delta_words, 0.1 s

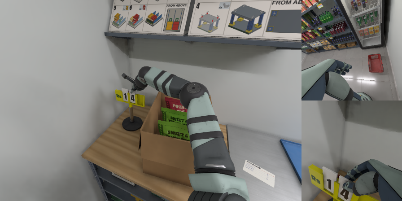R -112 384 698, -56 80 23, 37 -2 93, 2, tips 12 32 105, 20 47 105, 6 46 106, -9 37 47. L -432 115 -336, -30 93 21, -29 -30 91, 81, tips 13 10 103, 18 -89 104, 3 -89 105, -11 -90 102. Base. Head -47 33. Camera 1575, 0 54 84, 100 0 0

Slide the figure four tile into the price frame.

R right 0 open 2t500499500i500501500m500501500r500500500 L right 0 B500500500
